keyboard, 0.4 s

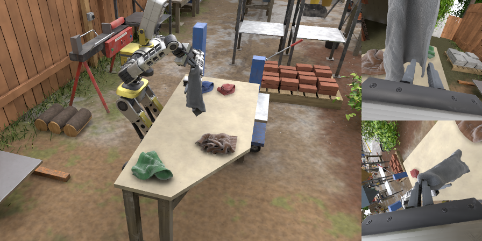R 74 625 1472, 55 71 44, -37 68 -63, 5. L 56 833 1536, -28 21 -94, -96 0 29, 27. Base. Camera 1803, 1 56 83, 100 -1 0

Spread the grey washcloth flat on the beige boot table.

R> x1 L> x9
